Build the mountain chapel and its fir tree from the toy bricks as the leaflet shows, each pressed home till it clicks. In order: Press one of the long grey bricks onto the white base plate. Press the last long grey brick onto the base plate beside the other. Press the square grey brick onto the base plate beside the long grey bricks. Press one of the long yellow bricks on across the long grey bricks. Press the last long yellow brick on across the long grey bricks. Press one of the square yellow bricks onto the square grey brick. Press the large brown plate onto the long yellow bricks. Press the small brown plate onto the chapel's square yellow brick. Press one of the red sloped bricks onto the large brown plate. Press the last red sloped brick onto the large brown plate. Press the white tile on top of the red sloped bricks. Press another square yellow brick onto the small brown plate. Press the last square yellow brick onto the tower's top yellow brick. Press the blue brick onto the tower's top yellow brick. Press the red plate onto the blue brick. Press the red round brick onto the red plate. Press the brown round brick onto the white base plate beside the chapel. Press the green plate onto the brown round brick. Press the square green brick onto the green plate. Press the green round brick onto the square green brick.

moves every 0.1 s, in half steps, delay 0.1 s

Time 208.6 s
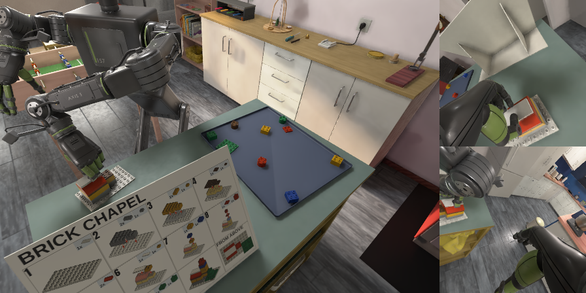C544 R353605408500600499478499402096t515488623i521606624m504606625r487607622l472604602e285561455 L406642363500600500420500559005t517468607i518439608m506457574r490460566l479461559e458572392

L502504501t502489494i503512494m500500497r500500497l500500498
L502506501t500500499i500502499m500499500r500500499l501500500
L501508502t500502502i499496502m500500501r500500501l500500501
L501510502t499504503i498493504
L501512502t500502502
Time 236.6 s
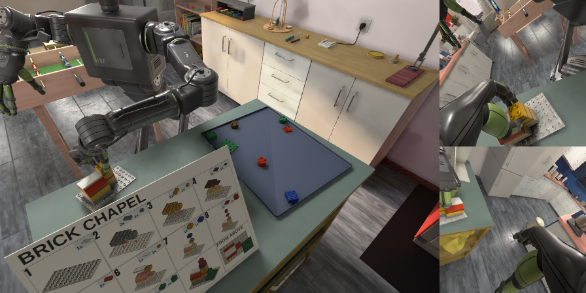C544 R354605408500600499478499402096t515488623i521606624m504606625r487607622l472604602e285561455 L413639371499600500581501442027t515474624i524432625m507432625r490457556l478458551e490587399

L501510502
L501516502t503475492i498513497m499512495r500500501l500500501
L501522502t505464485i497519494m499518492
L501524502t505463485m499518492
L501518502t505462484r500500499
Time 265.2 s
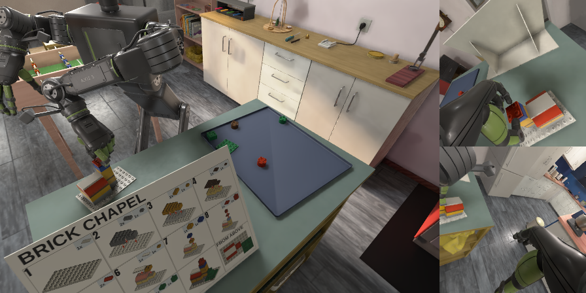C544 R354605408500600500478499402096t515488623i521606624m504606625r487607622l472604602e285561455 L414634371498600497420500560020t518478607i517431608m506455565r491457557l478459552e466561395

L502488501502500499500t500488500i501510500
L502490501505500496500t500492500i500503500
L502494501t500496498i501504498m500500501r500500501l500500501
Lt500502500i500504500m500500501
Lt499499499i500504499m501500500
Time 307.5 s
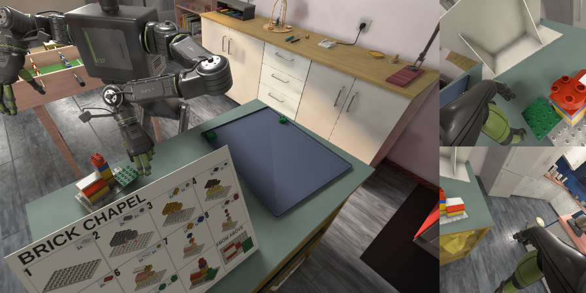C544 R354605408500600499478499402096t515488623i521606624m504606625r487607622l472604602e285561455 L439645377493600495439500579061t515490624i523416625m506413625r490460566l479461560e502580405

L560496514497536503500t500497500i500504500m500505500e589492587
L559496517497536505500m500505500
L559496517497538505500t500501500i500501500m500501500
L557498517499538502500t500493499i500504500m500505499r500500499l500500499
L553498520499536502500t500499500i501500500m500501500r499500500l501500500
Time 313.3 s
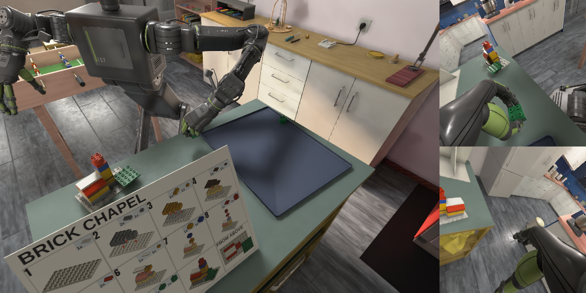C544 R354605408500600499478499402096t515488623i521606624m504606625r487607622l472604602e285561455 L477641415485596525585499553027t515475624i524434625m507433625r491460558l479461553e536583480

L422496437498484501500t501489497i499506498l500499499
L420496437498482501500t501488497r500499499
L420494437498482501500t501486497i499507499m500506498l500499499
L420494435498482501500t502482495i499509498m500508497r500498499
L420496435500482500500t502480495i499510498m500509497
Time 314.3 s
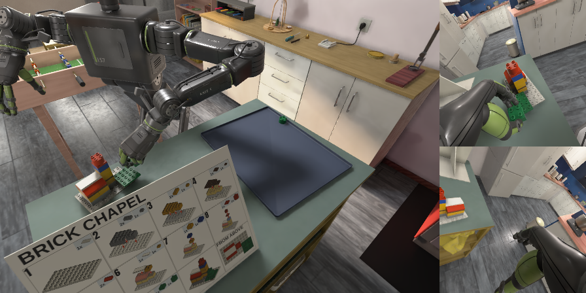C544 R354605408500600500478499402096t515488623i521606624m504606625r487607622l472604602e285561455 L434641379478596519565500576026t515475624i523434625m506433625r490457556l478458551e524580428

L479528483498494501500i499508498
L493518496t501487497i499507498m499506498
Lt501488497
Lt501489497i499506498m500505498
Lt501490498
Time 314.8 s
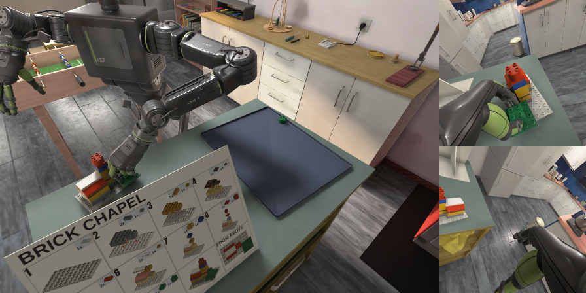C544 R354605408500600499478499402096t515488623i521606624m504606625r487607622l472604602e285560455 L428646374477596518561501579027t515475624i523434625m506433625r490457556l478458551e519582421

Li500506499
Lt501486497i500507498m499506498
L502498501t502484496
Li499507498
Lt502485496m500506498
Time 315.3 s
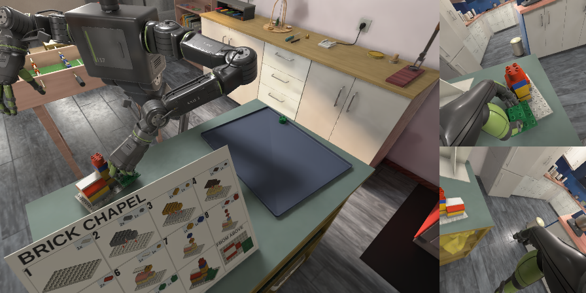C544 R354605408500600500478499402096t515488623i521606624m504606625r487607622l472604602e285561455 L428646374477596517561501579027t515475624i524434625m506433625r490457556l478458551e519582421

Lt501486497
hold
hold
L496502501503498503500
L496506499504498505500
L496506501
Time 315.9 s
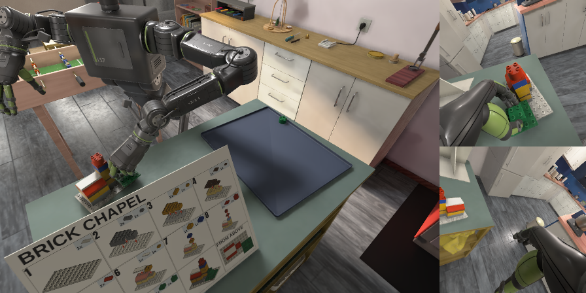C544 R354605408500600499478499402096t515488623i521606624m504606625r487607622l472604602e285561455 L428646374476595518561500579027t515475624i524434625m506433625r490457556l478458551e519582421

L497504503501500502500t501487497e499494496
L499504502
L499504502m500505498
L499510502
L501516502t502483496i499509498m500507498
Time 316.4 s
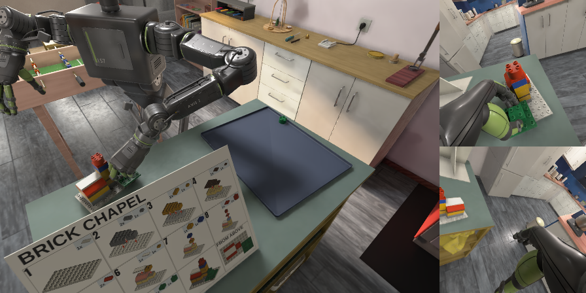C544 R354605408500600499478499402096t515488623i521606624m504606625r487607622l472604602e285561455 L427648374474595519560501580027t515475624i524434625m506433625r490457556l478458551e519581421

L501522502t503472491i498514496m499513496r500500501l501501501
L501524502t504462484i497520493m499517493
L501522504t504461484m499517493r499500500
Lt503462484m499518492r500500499l500500499
hold
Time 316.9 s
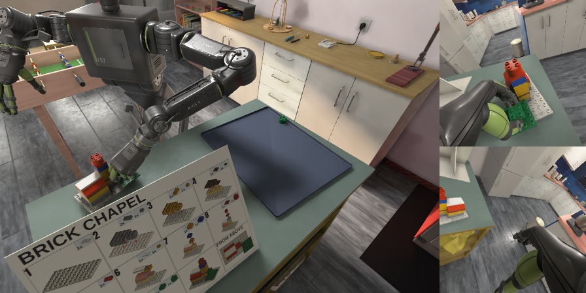C544 R354605408500600499478499402096t515488623i521606624m504606625r487607622l472604602e285561455 L427649374473594518560502580025t516474624i524434625m507434625r490457557l479459552e518582420

L501520504501500498500r500499499
hold
Lt502471490i498515496m499513495
L501510504t501490498i499505499m499505499r500501500
L501500504t500501500i500499500m500499500
L501492504t500503500i500497500m500497500
L499488504499500498500t500504500i500496500m500496500
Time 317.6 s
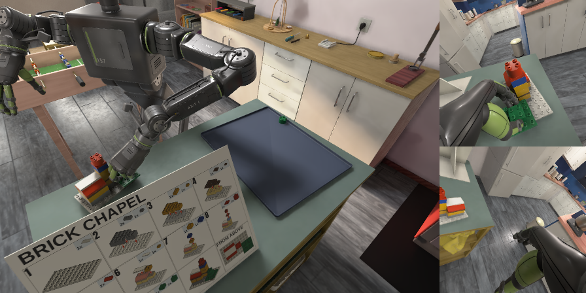C544 R354605408500600500478499402096t515488623i521606624m504606625r487607622l472604602e285561455 L427649374474595519561501580029t516476624i524433626m507433625r490458556l478459551e518582420

L497486505493500490500
L495490505486500481500r500500501l500500501
L491492505485500475500i500499500m500499500r500500503l500500503
L490492503485500475500t499500500i500499500r500501503l501503504
L492492502485502475500t499499500r500502507l501502505
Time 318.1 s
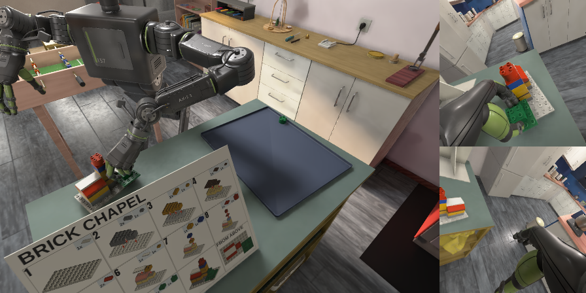C544 R354605408500600499478499402096t515488623i521606624m504606625r487607622l472604602e285561455 L426647374488599510561499580035t516479624i524429626m507429625r490458558l478459552e516581418

L495494504485502477500l500501502
L497496505490500486500l500500502
Lr500500502l500500502
hold
Lt500495500i500506500m499505500r500500502l501500503
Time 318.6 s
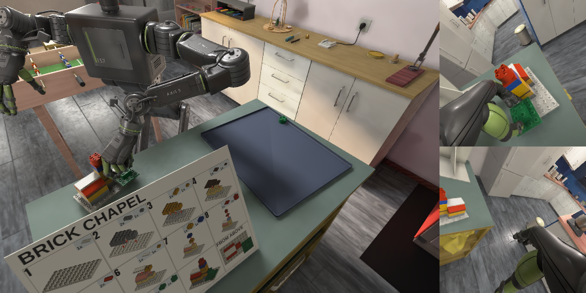C544 R354605408500600500478499402096t515488623i521606624m504606625r487607622l472604602e285561455 L426646374501600501561499579035t515478624i524428626m507429625r490460564l478461557e513580414

hold
L499498502i500506500m500505500
Lt500496500i500505500m500505500
Lt500497500m500504500
Lt500496500
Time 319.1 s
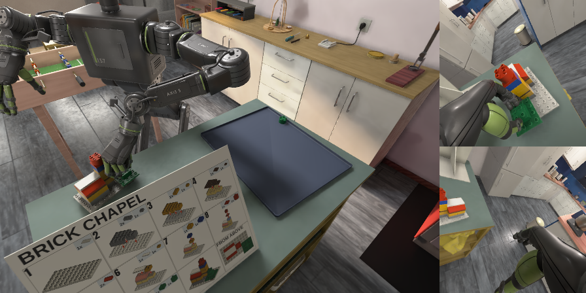C544 R354605408500600500478499402096t515488623i521606624m504606625r487607622l472604602e285561455 L426646374501600501561498579022t515473624i524436626m506435625r490460566l479461559e513580414

Lt500499500m500501500
Lt500494499i499505499m500503499r500500499l500500499
Lt500494498r500500498l500500498
L501500502t500493498i499506498m500504498r500500497
L501502502i500504499m500505499l500499498
L501510502t500493499r500499498l500499498
L501516502m500504499r500499498
L501522504
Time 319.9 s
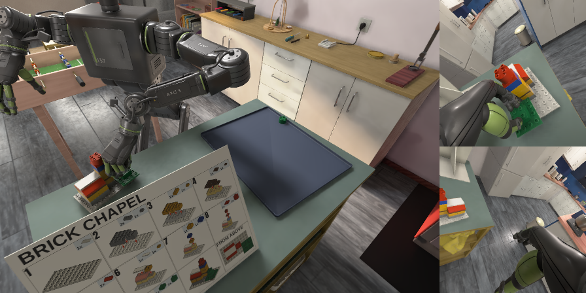C544 R354605408500600499478499402096t515488623i521606624m504606625r487607622l472604602e285561455 L426646374500600501561499579018t516472624i524440625m506438625r490459563l479460556e513580414

L501526504r500500498
Li499503499l500500499
L503526503
Lr500499499
Ll501500499
L503524503t500494499m500502500
L503512503t500498500i500501500m500501500r500501500l500499500e497498497
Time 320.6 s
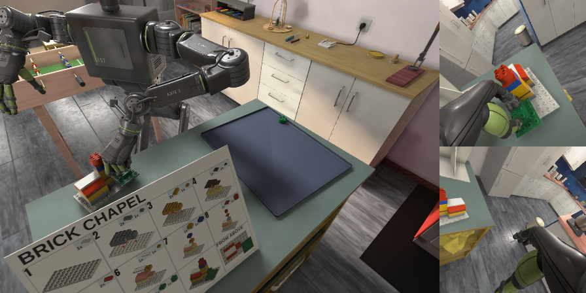C544 R354605408500600499478499402096t515488623i521606624m504606625r487607622l472604602e285561455 L426647374500600500561499579018t515472624i523440625m506438625r490459560l479460555e512580414

L503500503t500501500i500499500m500499500l499500501e501490502
L503498503t500504500i500497500m500497500
L503492503t500505500i500495500m500495500
L501472504i500496500
L506450507500502500500t500505500i500493500m500494500r500500501l501500501
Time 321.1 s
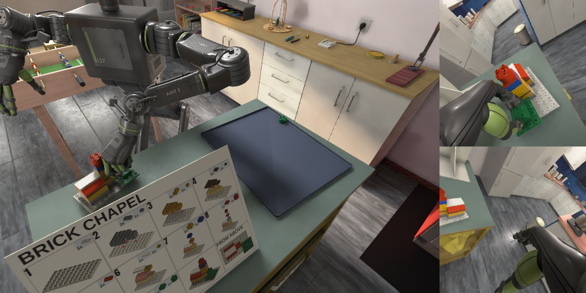C544 R354605408500600500478500402096t515488623i521606624m504606625r487607622l472604602e285561455 L426645374501600502561498579026t515476624i523436625m506434625r490460560l478460555e512579414

L533448520500510500500t500506500i500490500m500491500r500500502l501500502
L563458539498516501500
L583474552498522501500t500503500r500500502l500500502
L592488555500524500500r500500502
L597498556500524500500r500500502
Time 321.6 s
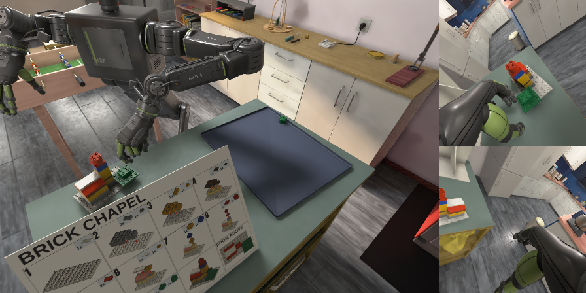C544 R354605408500600499478499402096t515488623i521606624m504606625r487607622l472604602e285561455 L441635383501600500571499570042t515482624i523425625m506425625r490460563l478460558e524577429

L594500555499526498500r500500502l500500501
L592502555499526498500r500500502
L594502555501526498500
L595502557501526498500l501501501e510526611
L595504557500526500500e499530602
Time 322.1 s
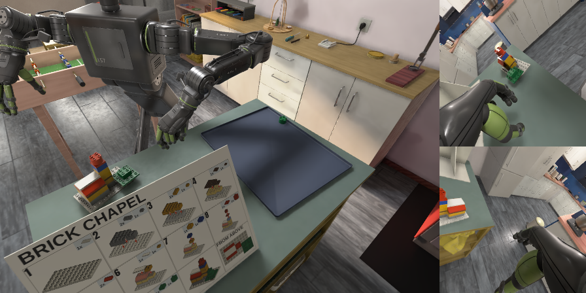C544 R354605408500600500478499402096t515488623i521606624m504606625r487607622l472604602e285561455 L467636397501600500585499552042t515482624i523425625m506425625r490460565l478460559e536583462

L594504555500526500500e494524591
L595504557501526498500e489522578
L597504556501526498500
L594504555501526498500
L595506557501526498500
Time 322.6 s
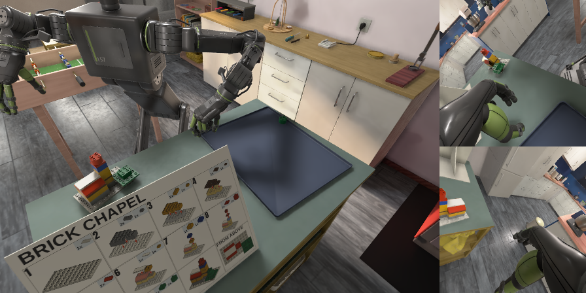C544 R354605408500600499478499402096t515488623i521606624m504606625r487607622l472604602e285560455 L493637412500600499595500530042t515482624i523425625m506425625r490460566l479461560e534590488

L597504556501526498500e489508536
L596504554501526498500e492508523
L596504554503526497500
L596504554503526497500
L596504554501526498500
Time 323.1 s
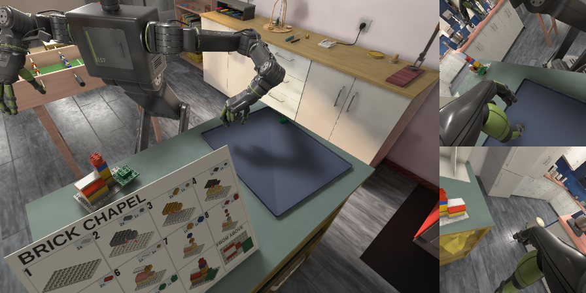C544 R354605408500600499478499402096t515488623i521606624m504606625r487607622l472604602e285561455 L520638427499600499600501507042t515482624i523425625m506425625r490460566l479461560e531591498

L597504556501526498500e505468496
L597504556503526497500e509444489
L596504554503526495500e513434480
L594506553503526495500e510434470
L594508553503526497500e513446457
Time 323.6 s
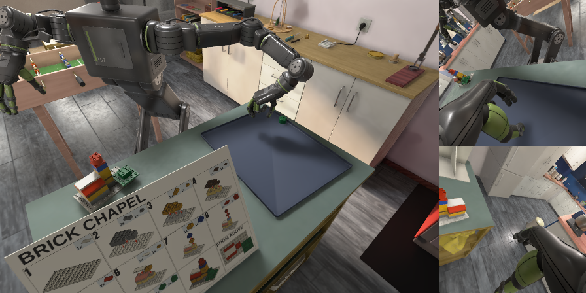C544 R354605408500600499478499402096t515488623i521606624m504606625r487607622l472604602e285561455 L546640442499600499599500483042t515482624i523425625m506425625r490460566l479461560e532581497

L593512551501526498500e512476455
L586520549501524498500e512498455
L574530542503522497500
L552536529503516497500
L530538517503510497500
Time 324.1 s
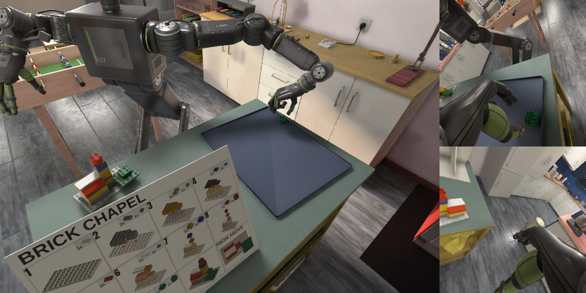C544 R354605408500600499478499402096t515488623i521606624m504606625r487607622l472604602e285561455 L569646455499600499593500463042t515482624i523425625m506425625r490460566l479461560e535576487

L512522507
L502506501501502498500
L500498500
hold
L498498499
L498508499
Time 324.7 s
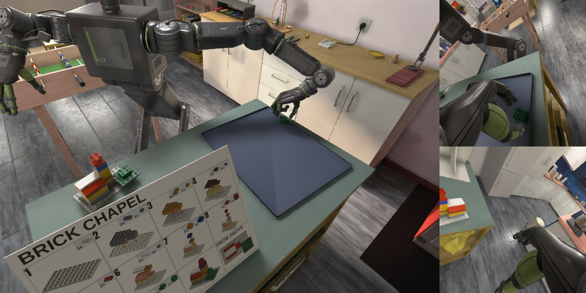C544 R354605408500600499478499402096t515488623i521606624m504606625r487607622l472604602e285561455 L571650457500600500592500460042t515482624i523425625m506425625r490460566l479461560e536578482

L498516499
L498518499
L497516497500502500500t500494500i500505500m500505500
L496510499t500490500
L496504501t500495500m500505500
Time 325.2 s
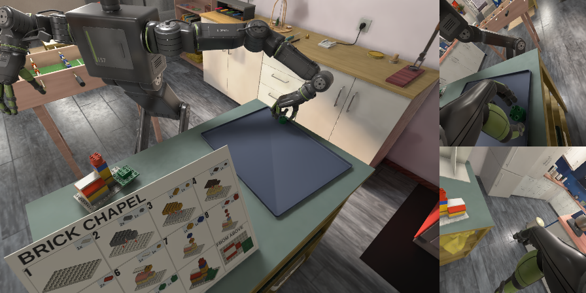C544 R354605408500600499478499402096t515488623i521606624m504606625r487607622l472604602e285561455 L571655456500600500591500459041t515481624i523426625m506425625r490460566l479461560e536580481

L498500501t500496500i500505500m500505500
Lt500497500i500505500m500505500
Lt500499500i501500500m500501500
Lt501485496i499505498m500505497r500500499l500500499
Lt502473490i499511496m499511495r500500497l500500497
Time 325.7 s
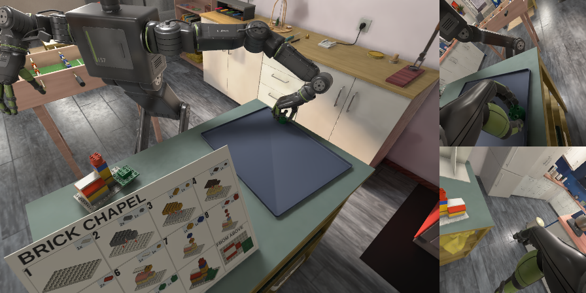C544 R354605408500600499478499402096t515488623i521606624m504606625r487607622l472604602e285561455 L571655456500600500591500459028t515475625i524432626m506432626r490460566l479461560e536580480

Lt503471489i498514496m499513494l501500497
Lt503473490i498515496m499514495r500500497
Lr500500497l501499498
L496496501t502475491m500514495l500500498
L496496499t502477492i498514496m500512496r500500497l500500498
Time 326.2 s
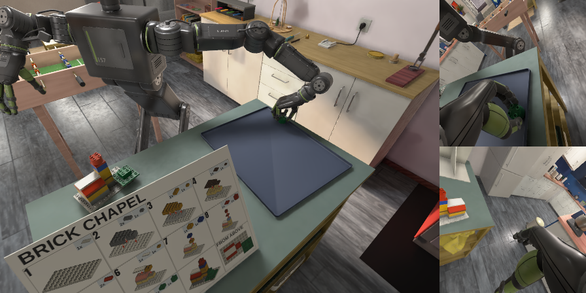C544 R354605408500600499478499402096t515488623i521606624m504606625r487607622l472604602e285561455 L571655456500600500591500459024t515471624i523432625m505433625r491460562l479461556e536580480

L496498499t502479493i499512497m501511496r500500497l500500498
Lt501481494i499511497m500510497l500499498
Lt501483495i499510498m500509497r499499497l500499498
Lt501485496i498509498m500508497l500499498
L498482501t501486496i499508498
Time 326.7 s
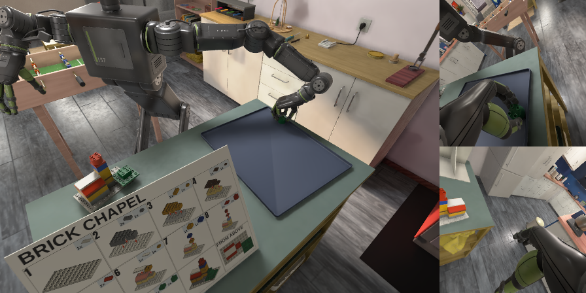C544 R354605408500600499478499402096t515488623i521606624m504606625r487607622l472604602e285561455 L571655456500600500591500459024t515472624i524432625m506433625r490460558l479460553e536580481

L498458501t501487497m500507498r500499499l500499499
L483440490500494500500r500498499
L459436472500482500500t501486496
L438448455500472500500t501485496
L424466442500466500500
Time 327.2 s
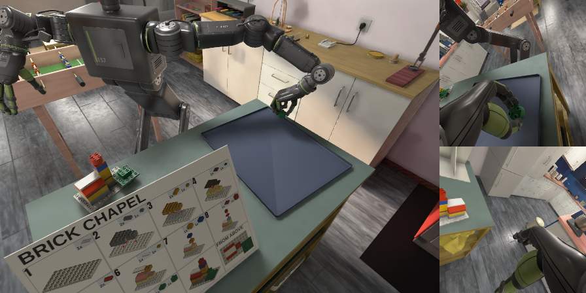C544 R354605408500600499478499402096t515488623i521606624m504606625r487607622l472604602e285561455 L567645453500600500594500465025t515473624i524433625m506433625r490458556l478459551e535576486

L420480435500462500500
L417488434499460502500
L415494434499462502500
L416494436498462501500
L416494436498462501500
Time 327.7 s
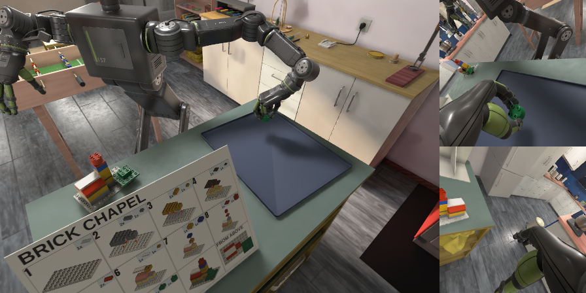C544 R354605408500600499478499402096t515488623i521606624m504606625r487607622l472604602e285561455 L546639436501600501600499498025t515473624i524433625m506433625r490457556l478459551e533575493

L415494434499460502500
L417496434499460502500
L417496434498462501500
L416496436498462501500
L414494437498462501500
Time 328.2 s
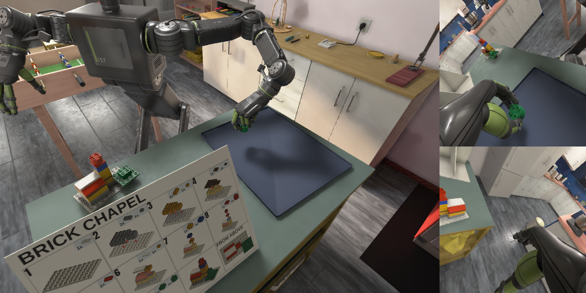C544 R354605408500600499478499402096t515488623i521606624m504606625r487607622l472604602e285561455 L523638419501600501594499534025t515473624i524433625m506433625r490457556l478459551e533574494

L414494439496462501500
L414496439496462501500
L414496439498462501500
L413496441500462500500
L412496446498462501500
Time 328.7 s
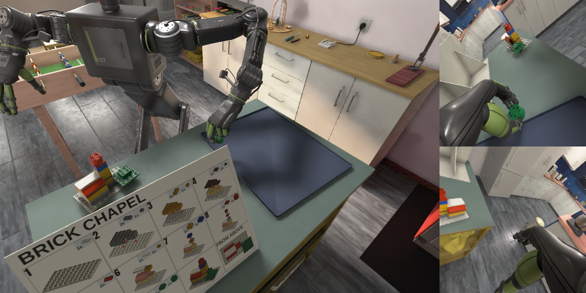C544 R354605408500600499478499402096t515488623i521606624m504606625r487607622l472604602e285561455 L500637403501600501576499565025t515473624i524433625m506433625r490457556l478459551e535570487

L411494448498462501500
L410494452499464502500
L410494454499464502500
L411494456499462502500
L407496457500462500500
